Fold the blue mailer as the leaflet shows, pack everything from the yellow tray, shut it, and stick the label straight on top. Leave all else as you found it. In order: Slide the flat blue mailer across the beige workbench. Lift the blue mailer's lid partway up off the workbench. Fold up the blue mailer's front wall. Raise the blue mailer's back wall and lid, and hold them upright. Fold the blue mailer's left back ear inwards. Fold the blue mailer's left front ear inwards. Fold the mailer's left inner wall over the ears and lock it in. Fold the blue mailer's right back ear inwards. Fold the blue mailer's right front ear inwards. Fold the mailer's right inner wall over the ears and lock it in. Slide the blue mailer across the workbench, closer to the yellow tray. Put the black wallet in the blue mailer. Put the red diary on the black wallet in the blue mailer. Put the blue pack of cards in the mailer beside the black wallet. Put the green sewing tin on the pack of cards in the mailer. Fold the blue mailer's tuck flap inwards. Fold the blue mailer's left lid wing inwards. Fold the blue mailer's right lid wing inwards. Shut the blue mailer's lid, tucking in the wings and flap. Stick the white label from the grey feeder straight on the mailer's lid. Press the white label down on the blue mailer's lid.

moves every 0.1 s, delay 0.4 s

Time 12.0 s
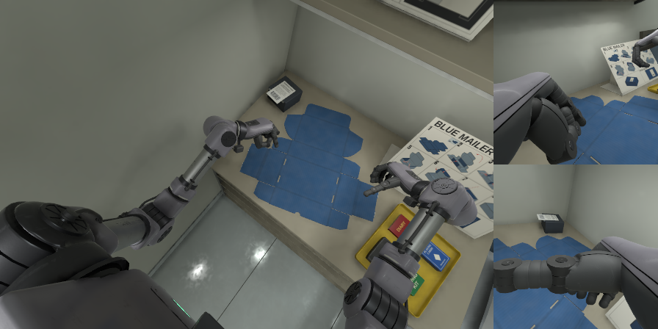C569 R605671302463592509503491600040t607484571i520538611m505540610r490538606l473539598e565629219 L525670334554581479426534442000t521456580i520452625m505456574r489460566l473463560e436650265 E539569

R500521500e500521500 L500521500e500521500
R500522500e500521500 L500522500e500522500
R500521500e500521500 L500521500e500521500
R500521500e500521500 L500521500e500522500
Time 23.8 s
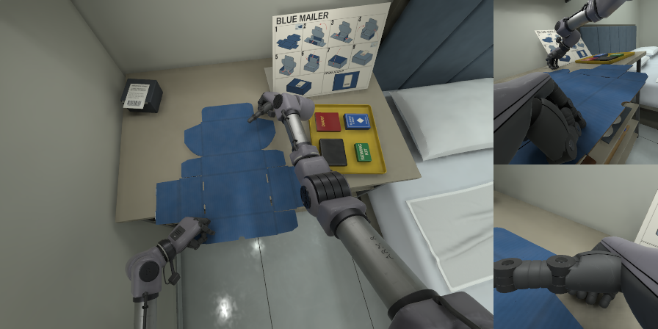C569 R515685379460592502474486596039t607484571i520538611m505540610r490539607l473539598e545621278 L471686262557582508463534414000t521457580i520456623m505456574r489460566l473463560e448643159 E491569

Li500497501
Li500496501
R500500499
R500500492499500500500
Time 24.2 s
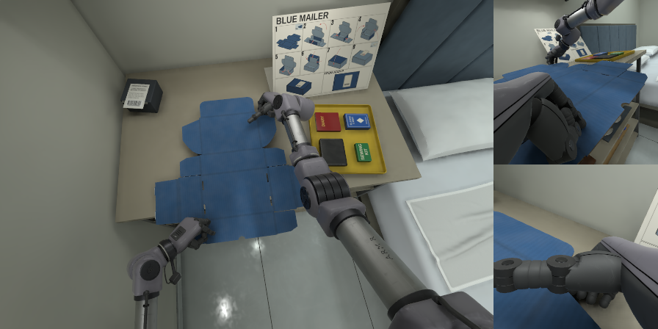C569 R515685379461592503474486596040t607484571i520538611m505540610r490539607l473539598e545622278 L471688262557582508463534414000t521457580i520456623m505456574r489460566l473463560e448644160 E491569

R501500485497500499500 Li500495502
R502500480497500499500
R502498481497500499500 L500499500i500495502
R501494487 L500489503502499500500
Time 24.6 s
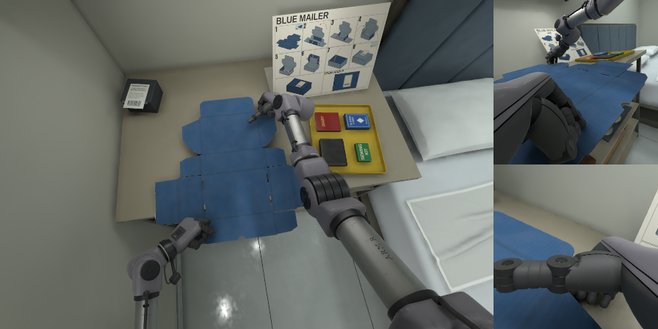C569 R515685379461592503474486596040t607484571i520538611m505540610r490539607l473539598e545622278 L471688261557582508463534414000t521456580i520455624m505456574r489460566l473463560e448644160 E491569

R500490493498500500500 L500478508504499501500i500499500
R500492498i500501501 L499474519507498503500i500502499
L497477532510496504500i500503499
L496485543512495505500i500503499
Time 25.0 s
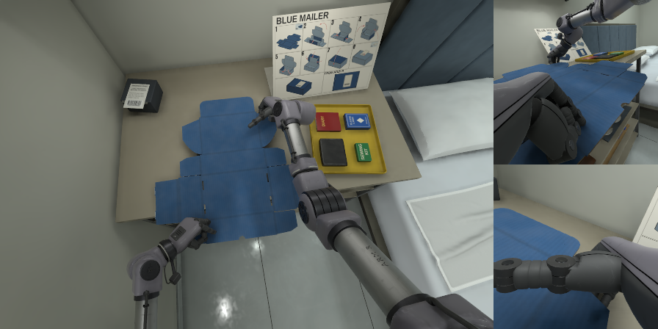C569 R515685372462592499474490596040t607484571i520538611m505540610r490539607l473539598e545630270 L471688261557582508463534414000t521456580i521451625m505456574r489460566l473463560e448644160 E491569

L496491549513495506500
R500500500i500499500 L497500545512495506500i500501500
Ri500499499 L497507537510495505500
L498515519506497503500
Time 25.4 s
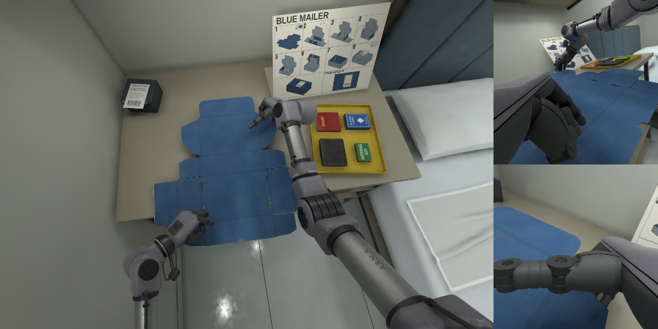C569 R515682370462592498474492596040t607484571i520539612m505540610r490539607l473539598e545631268 L470679269554582517465541416000t521456580i521451625m505456574r489460566l473463560e451645163 E491569

L499519507
L499521500
L499520500
L500513500
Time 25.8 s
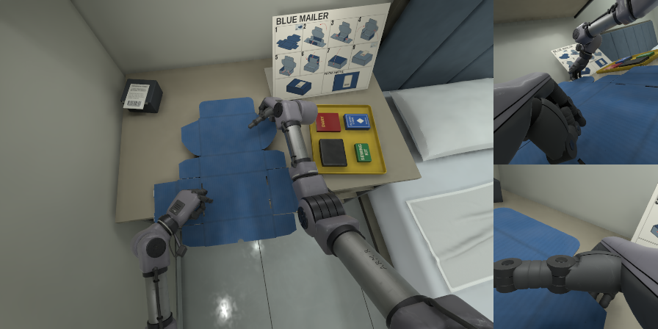C569 R515682370462592498474492596040t607484571i520538612m505540610r490539607l473539598e545631268 L469678287546582534467552421000t521456580i520453625m505456574r489460566l473463560e456649175 E491569

hold
hold
L501507499
Li500502499
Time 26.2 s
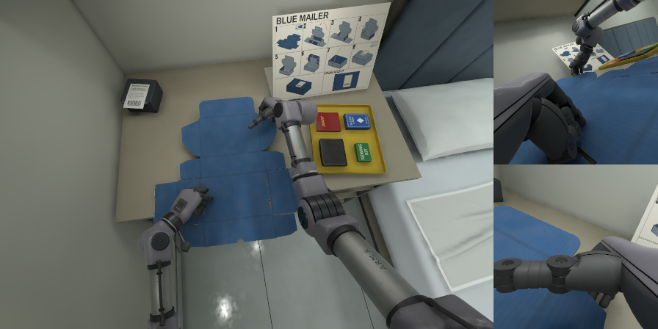C569 R515682370462592498474492596040t607484571i520538612m505540610r490539607l473539598e545631268 L468685290545581537467553422000t521456580i520453625m505456574r489460566l473463560e455649176 E491569

hold
R501499501i500499500 Li500503499
Li500501500
Li500504499
Ri500499499
Li500504498
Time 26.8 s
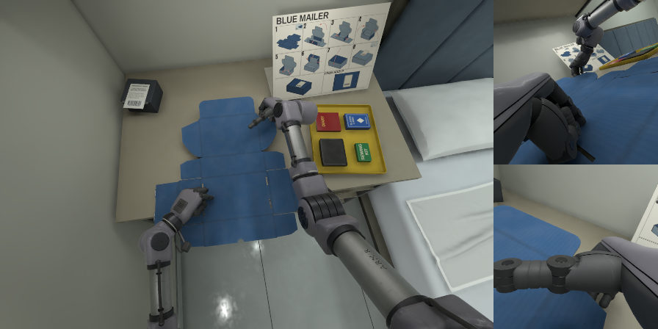C569 R515682370462592498474492596040t607484571i520538612m505540610r490539607l473539598e545631268 L468685290545581537467554422000t521456580i521451625m505456574r489460566l473463560e455649176 E491569

R500491497499498502500 Li500505498
R501477490496493506500i500500499
R502463482494490508500
R502455477492489508500i500500498
R502453471492490508500i500498498 Li500505498
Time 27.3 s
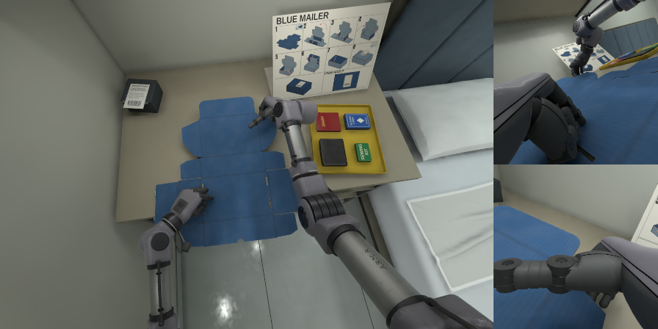C569 R515682370462592498474492596040t607484571i520538612m505540610r490539607l473539598e545631268 L468685290545581537467554422000t521456580i521451625m505456574r489460566l473463560e455649176 E491569

R503456467492491507500i500497498
R504458461493492506500i500495499 Li500506498
R504463457495494504500i500494499
R504468452497495504500
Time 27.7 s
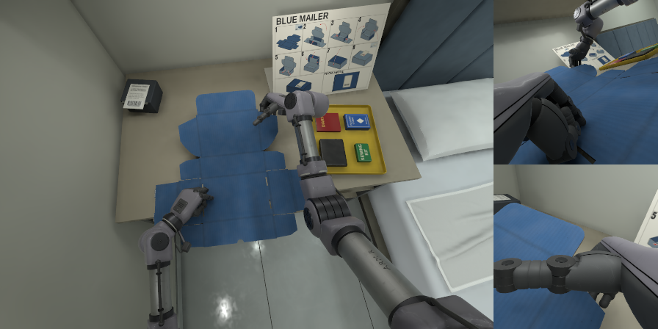C569 R516671365455589489466494594041t607484571i520540612m505540610r490539607l473539598e550633267 L468685290545581537468554422000t521456580i520452625m505456574r489460566l473463560e455649176 E491569

R505474449498496503500 Li500505498
R505479446498496503500i500499499
R505487445498497503500i500502499 Li500504498
R505494443498497502500i501506501 Li500503499
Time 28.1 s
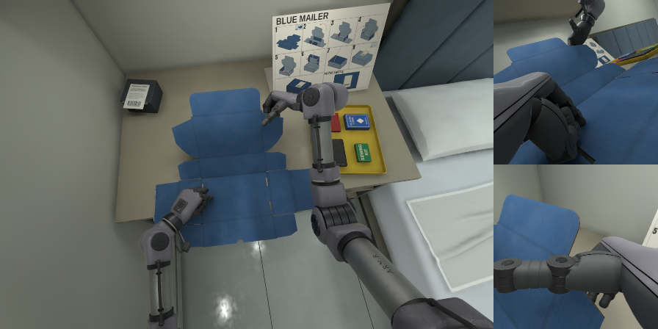C569 R517651348450583475455500589039t607484571i520537612m505540610r490539607l473539598e555637262 L468685290545581537467554422000t521456580i520453625m505456574r489460566l473463560e455649176 E491569

R505500442499496501500i501507501 Li500504499
R504507443499496500500i501507502
R504513444500496500500i500503501
R504518449500496499500i500498500
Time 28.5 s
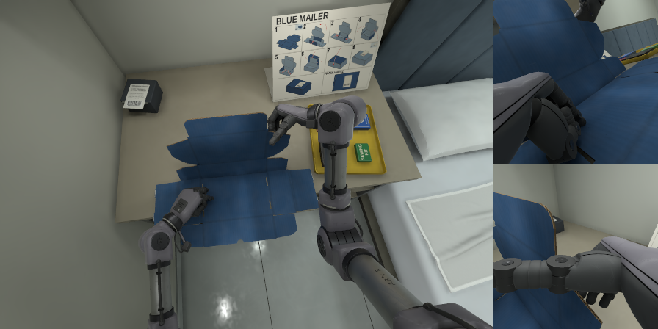C569 R519642327448580471451500587039t607484571i520536611m505540610r490539607l473539598e560644249 L468685290545581537467554422000t521456580i520453624m505456574r489460566l473463560e455649176 E491569

R503521456500496499500i499494499
R502513477
R499497507499500500500i499492498
R498484533499502501500i499492496
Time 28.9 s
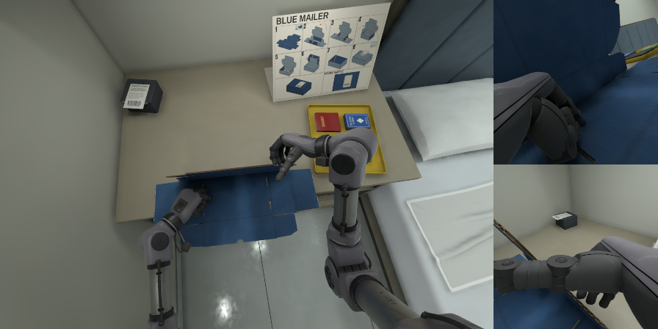C569 R521644303449580468447500585043t607484571i520544613m505540610r490539607l473539598e564650231 L468685290545581537468554422000t521456580i520452625m505456574r489460566l473463560e455649176 E491569

R497481546499503501500i499493496 Li499507497
R497485548499503501500i500497497
R495489551500503501500i500503500 Li499506498
R496494552501503500500i501507502 Li499507497
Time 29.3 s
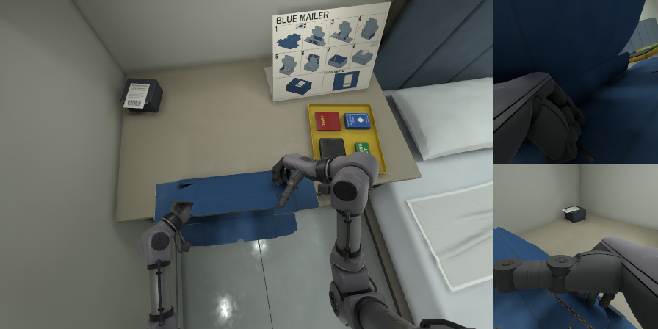C569 R521649292451581467444500583040t607484571i520539612m505540610r490539607l473539598e565652221 L468685290545581537468554422000t521456580i521451625m505456574r489460566l473463560e455649176 E491569

R496500553501503499500i501507502
R495507551501504499500i501508503
R495513550502504498500i501507504
R495518546502503497500i500504504
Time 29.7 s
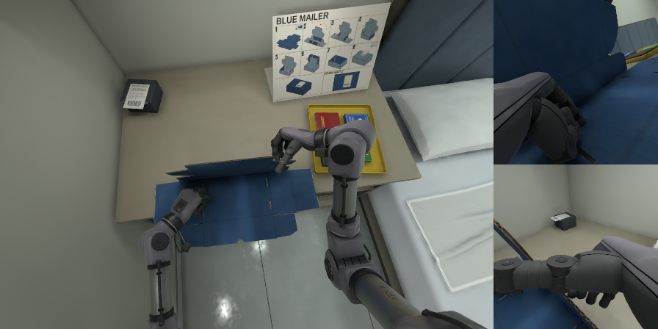C569 R520642313448579468448501585037t607484570i520533609m505540610r490539607l473539598e563648240 L468685290545581537468554422000t521456580i520452625m505456574r489460566l473463560e455649176 E491569

R495522544502503497500i500498501
R499524539502503498500i500495498
R504526536502503498500i500495497
R516524531502503498500i500497498
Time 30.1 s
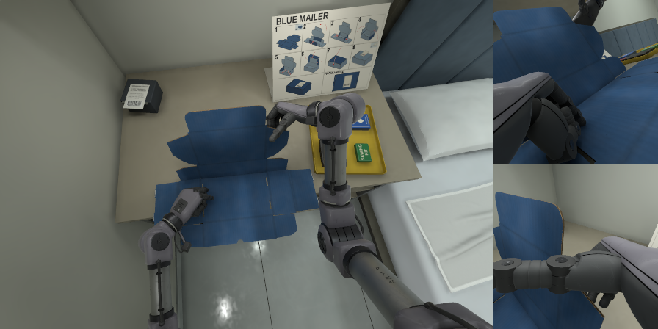C569 R518644334448580470451500587042t607484570i520543612m505540610r490539607l473539598e558642255 L468685290545581538468554422000t521456580i520453625m505456574r489460566l473463560e455649176 E491569

R532519525502502498500i500498499
R542513517502502498500
R542510514
R530506508
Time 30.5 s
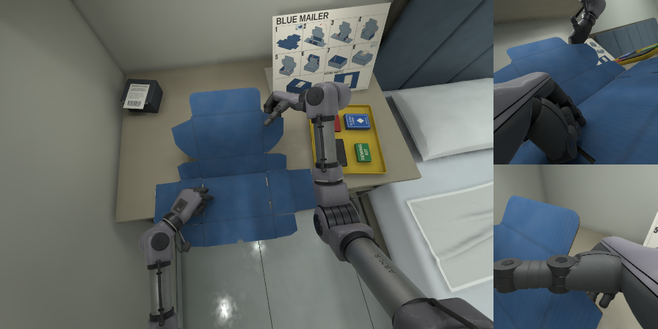C569 R517652349449582473453501589041t607484570i520541613m505540610r490539607l473539598e556635265 L468685290545581537468554422000t521456580i520452625m505456574r489460566l473463560e455649176 E491569

R514503503
hold
hold
Li499508496
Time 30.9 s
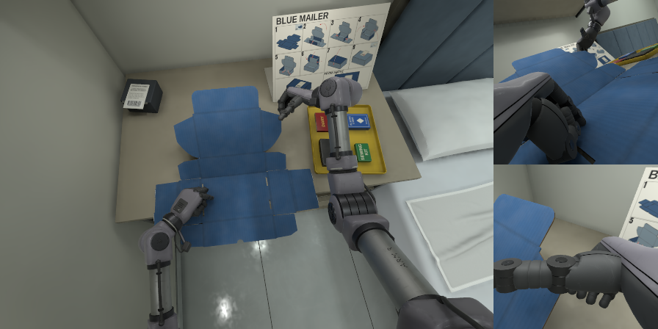C569 R532659359451584476456500590040t607484570i520538612m505540610r490539607l473539598e565631270 L468685290545581538468554422000t521456580i520452625m505456574r489460566l473463560e455649176 E491569

hold
hold
R500501499 Li499507497
hold
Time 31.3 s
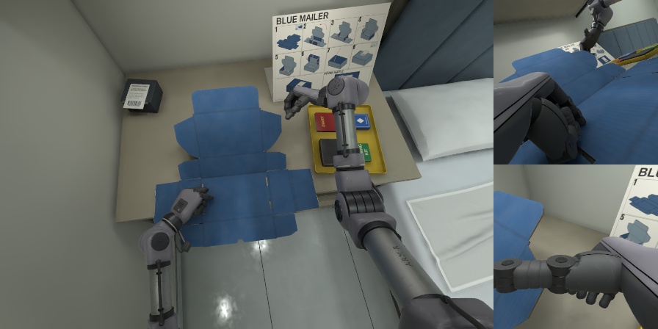C569 R536660360451584476456500590040t607484570i520538612m505540610r490539607l473539598e568630270 L468685290545581537468554422000t521456580i520452625m505456574r489460566l473463560e455649176 E491569

R500501499 Li499508496
Li499510496
Li499510495
R500501497501500500500
R501505483505499501500 L500503497i499512494
R502509467509498502500 L500498497i499510496
R502513453511496502500 L500493497
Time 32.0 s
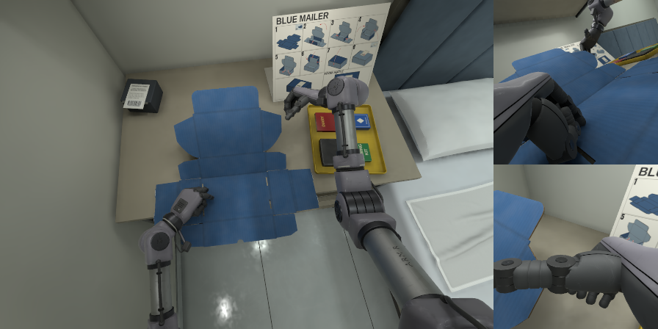C569 R536660360451584476456500590040t607484570i520538612m505540610r490539607l473539598e568630270 L468685290545581538468554422000t521456580i520452624m505456574r489460566l473463560e455649176 E491569

R502513448513495503500 L500488498i499508496
R503513448514495503500 L500482502i500499500
R504514448514495503500 L500481503i500495503
R503514448513495503500 L500482504i501491504
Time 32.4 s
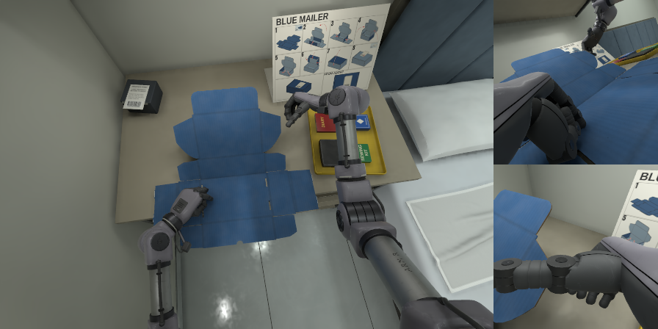C569 R536661354450585481455493589040t607484570i520538612m505540610r490539607l473539598e571636262 L468684290545581537467554422000t521456580i520458622m505456574r489460566l473463560e455649176 E491569

R503514449513495504500 L500484504
R503512454512495503500 L499486505i500496502
R503510462510496503500 L500489503
R501506478506498502500 L500494502
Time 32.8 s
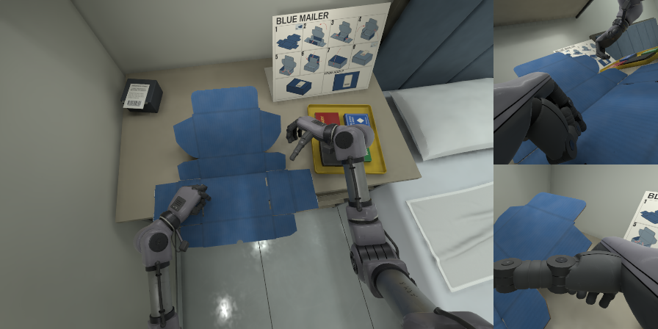C569 R537667334448585494450475583040t607484570i520538612m505540610r490539607l473539598e581646238 L468678290545582536467553422000t521456580i520460621m505456574r489460566l473463560e457649177 E491569

hold
hold
L499500501
hold
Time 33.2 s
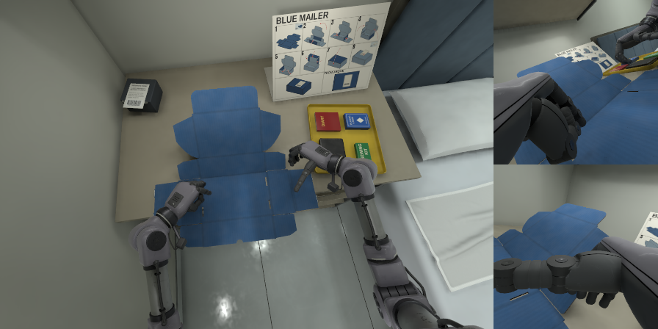C569 R538671316445583506446460574040t607484570i520538612m505540610r490539607l473539598e591646217 L468673292545582536467553422000t521456580i520453625m505456574r489460566l473463560e457650179 E491569

hold
R500498500 L500498500
R500492500e500492500 L500492500e500492500
R500486500e500485500 L500486500e500485500
